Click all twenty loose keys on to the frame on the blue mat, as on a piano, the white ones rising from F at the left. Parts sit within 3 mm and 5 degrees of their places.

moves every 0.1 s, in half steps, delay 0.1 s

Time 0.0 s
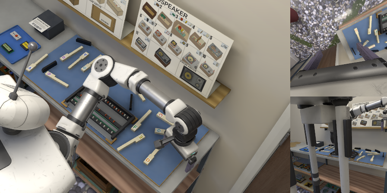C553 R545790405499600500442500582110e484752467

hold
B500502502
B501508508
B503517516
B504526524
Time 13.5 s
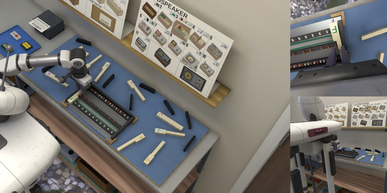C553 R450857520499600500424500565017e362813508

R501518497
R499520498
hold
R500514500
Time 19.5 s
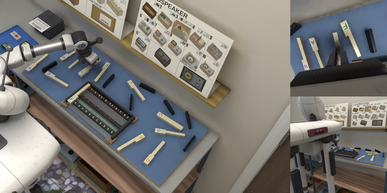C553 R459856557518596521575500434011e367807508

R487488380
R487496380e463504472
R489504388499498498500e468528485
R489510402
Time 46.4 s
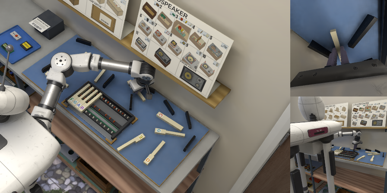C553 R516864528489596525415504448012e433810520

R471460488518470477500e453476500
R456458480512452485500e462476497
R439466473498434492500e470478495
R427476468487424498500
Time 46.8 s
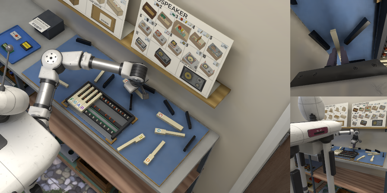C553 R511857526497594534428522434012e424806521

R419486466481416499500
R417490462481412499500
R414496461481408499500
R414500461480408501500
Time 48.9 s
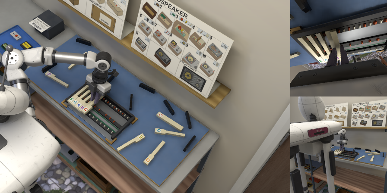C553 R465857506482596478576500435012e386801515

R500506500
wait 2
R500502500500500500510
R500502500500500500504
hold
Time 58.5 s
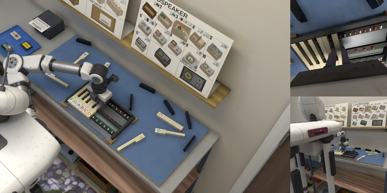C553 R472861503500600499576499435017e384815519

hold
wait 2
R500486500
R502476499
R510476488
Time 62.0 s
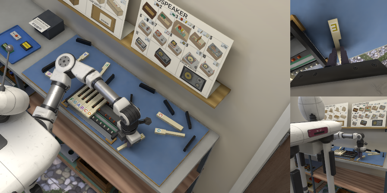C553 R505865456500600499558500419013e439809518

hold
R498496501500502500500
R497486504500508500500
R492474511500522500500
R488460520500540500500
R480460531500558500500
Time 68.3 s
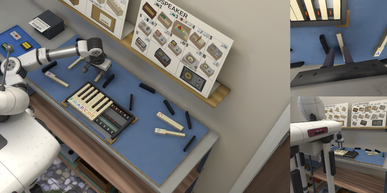C553 R471859551509598516412501548028e380820519

R501500511
hold
R500500500
hold
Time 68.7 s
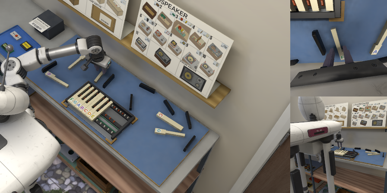C553 R471859553510598517412501548028e381820519

R500502500
R503506501
R503514501500498500500
R501520502
R501522502
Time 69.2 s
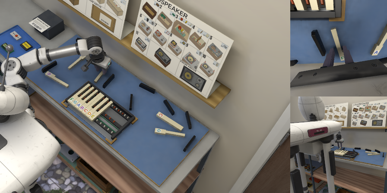C553 R471861553510598517412501547028e381821519

R501516502
R500510500500500500473
R500504500
hold
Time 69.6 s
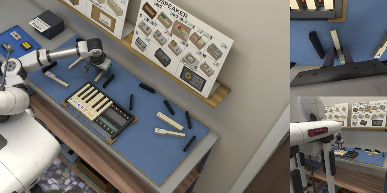C553 R471864554510598517412501547028e380823520

hold
hold
hold
hold
hold
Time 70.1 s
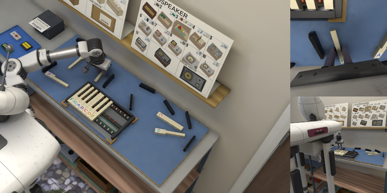C553 R471864554510598517412501547016e380823520

hold
hold
R501496497500496500500
R501488493500490500500
R502474483500476500500
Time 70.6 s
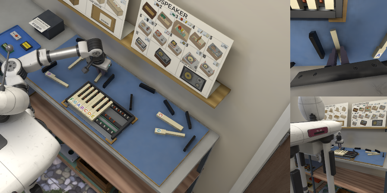C553 R471864553509598517411501545012e380823520

R505462470500458500500
R506460456500438500500
R508466446501424502500
R507478440501414502500
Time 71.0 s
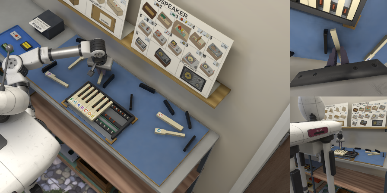C553 R472857547503598520401500514012e383816519

R507490435500410500500
R508498433499408498500
R509500435500406500500
R509500435498406501500
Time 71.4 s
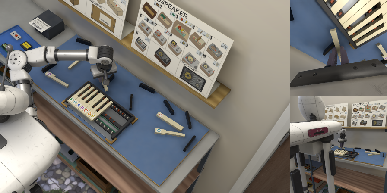C553 R474855534491598518411500454012e389808519

R509500435498406501500
R509500435499406498500
R509500435500406500500
R509500435500406500500
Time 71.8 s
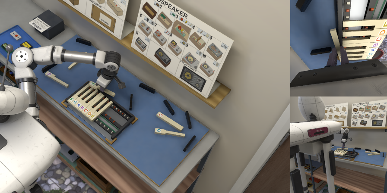C553 R475855521481598508457499410012e396801518

R509500435500406500500e514498502
R507500435500406500500e507500501
R507502435500406500500e502516508
R508498437500408500500e498504501
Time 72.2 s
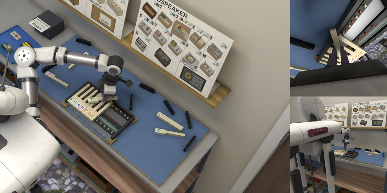C553 R477855508479598495520499402012e399798517

R509502439500412500500e496520509
R508502451500426500500e493510504
R506504463500446500500e494514505
R502502478500468500500e496512505
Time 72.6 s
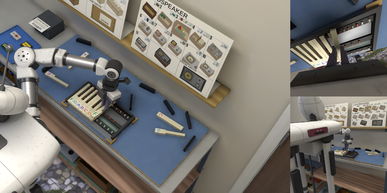C553 R478855497485598485569500428012e398801518

hold
hold
hold
R500504500498498501500
R500508500
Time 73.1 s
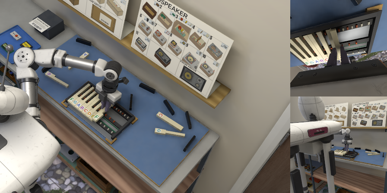C553 R478855495486598484576500435012e398802519

R500514500499498498500
R500516500
R500516500
R500512500
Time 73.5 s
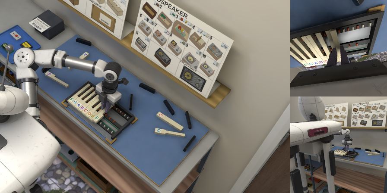C553 R478857495487598483576499436012e397803519

hold
hold
R500502500500500500510
R500502500500500500504
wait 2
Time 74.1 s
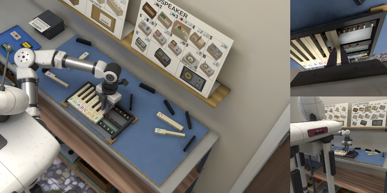C553 R478859495486598483576499435012e397804519

hold
hold
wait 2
R500494500
R502488499
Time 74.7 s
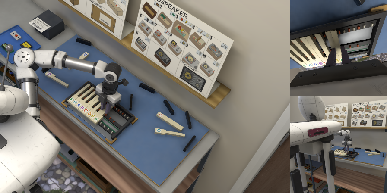C553 R478859495486598483576499435017e397804519

R509488491
R514496484
R513504486
R507512492
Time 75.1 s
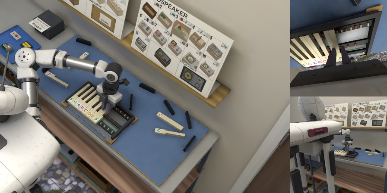C553 R480857493487598483576499435016e399803519

R501518497
R499520498
hold
hold
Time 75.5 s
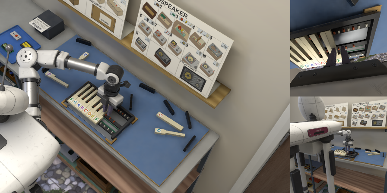C553 R481859492487598483576499435016e400803519

R500502500
R502490499
R512486498500504500500
R529488491504512498510
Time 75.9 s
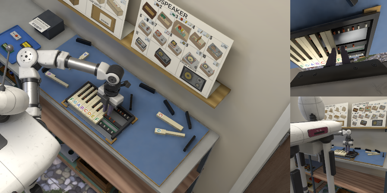C553 R481858492486598483576500435016e400803519

R559496483506524495500
R585498476507534492500
R605498472508540489500
R615500469508544489500
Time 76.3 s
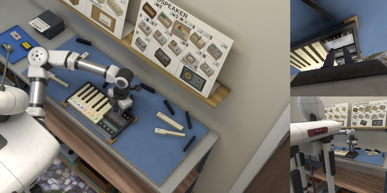C553 R494857489488599489563500423026e412802520

R618504468507546487500
R620504467506548486500
R620506467506548486500
R620506467505548484500
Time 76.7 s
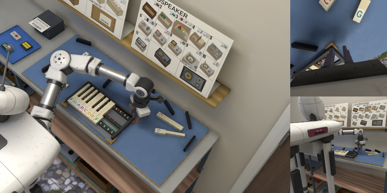C553 R517857482494600497536499407026e435803517

R620506467503546485500
R619506469503546485500
R613506470502546486500
R603506473499542485500
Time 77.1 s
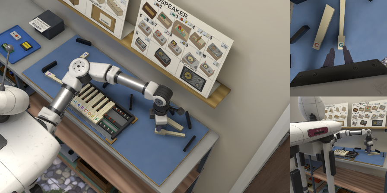C553 R541859475503600500504500400026e454807511

R579506479498532488500
R554504487500520491500
R527502495500510496500
hold
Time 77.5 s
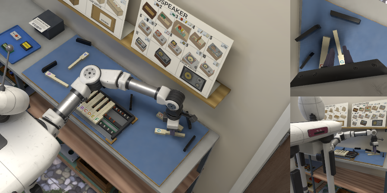C553 R556860471509600498483499401026e467811504

R501500502
hold
hold
R500506500
R500512500
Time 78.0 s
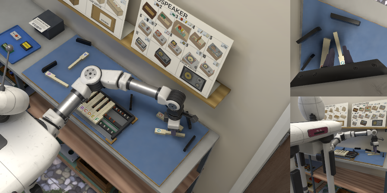C553 R556860471509600497483499401026e467811504

R500520500
R500524500
R500522500
R501516502502500499474
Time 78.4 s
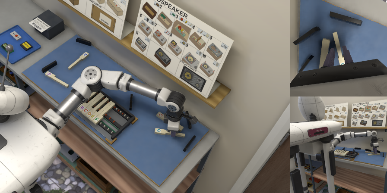C553 R556864471509600497483499401026e467813505

R501508502
hold
hold
hold
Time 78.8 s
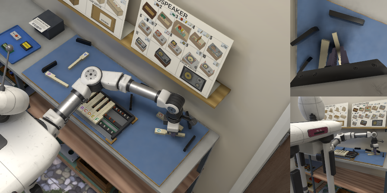C553 R556865471510599498483500401012e467813505

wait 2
R496492500500498500500
R486480503500494500500
R464470510500486500500
R439466518500476500500
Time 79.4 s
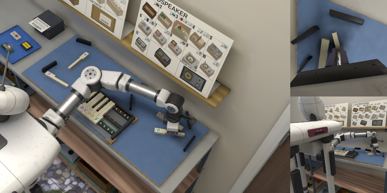C553 R555864472510599498485500401011e466812506

R412470526498464501500
R394476530498456501500e405476543
R382484534498452501500e393478542
R380488533499450503500e391484537
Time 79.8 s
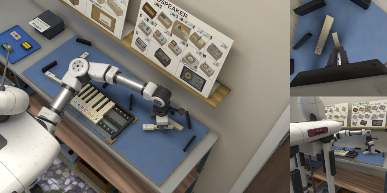C553 R539858476511599500507500400011e451807513

R378492534499450503500e393510538
R378498534499450503500e388512531
R377500537500450500500e382504521
R378498534501450502500
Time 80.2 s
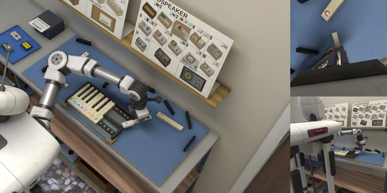C553 R512856484509599504545499410011e423806521

R382502532499452503500
R392504531499454503500
R418504525498464501500
R446504517500478500500
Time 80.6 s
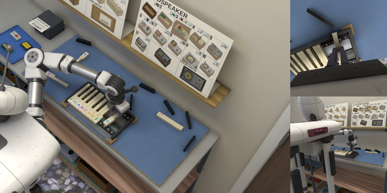C553 R492856490508599506568500427011e405805521

R472502508500490500500
hold
hold
hold
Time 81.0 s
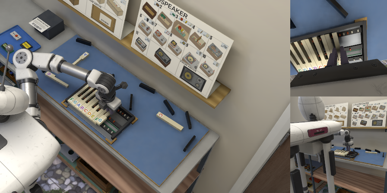C553 R484856492507599507576499435011e396805520

R500504500
R500508500
R500514500
R500516500
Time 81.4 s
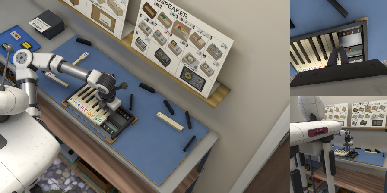C553 R484857492507599507576499434011e397806520

R500518500
R500518500
R500520500
R500520500
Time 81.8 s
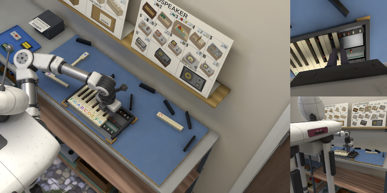C553 R485861492507599507576499434011e397807520

R500518500
hold
hold
R500510500500500500510
R500502500500500500504
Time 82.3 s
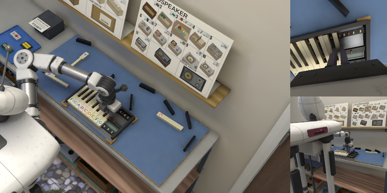C553 R485861492507599507576499435011e397807520

hold
hold
hold
R499500503
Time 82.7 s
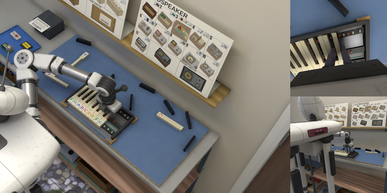C553 R485861492507599507576499434017e397807520

hold
hold
hold
R500486500
R498476501
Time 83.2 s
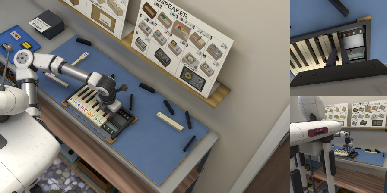C553 R485861492507599507576499435015e397807520

R494478510
R485488524500498500511
R470494550
R455496573e437528492
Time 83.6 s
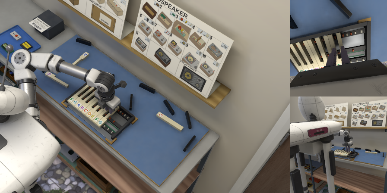C553 R483857495507599507576499435015e395806519

R443498593500498500500e426536489
R438500602
R436502606
R437502608501498502500
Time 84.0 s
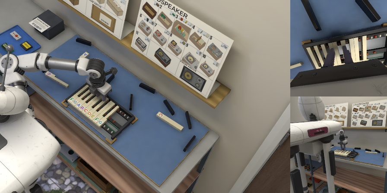C553 R472857514507599507577499436026e381812517

R435500608
R434500607501496502500
R436502606
R436504606
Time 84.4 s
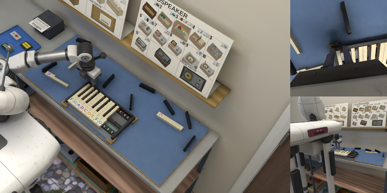C553 R459857535507600507578499437026e370817513

R436506606500498500500
R435508604
R441508599
R446510591503498501500
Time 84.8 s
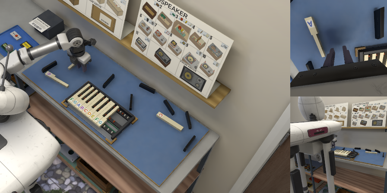C553 R445858559507600507578499438026e365820511

R459506569
R472504546
R487502523500498500500
hold
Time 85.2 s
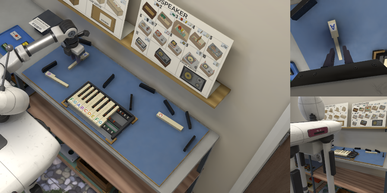C553 R439859569507600508579499439026e365821512

hold
hold
hold
R500504500
R502510499
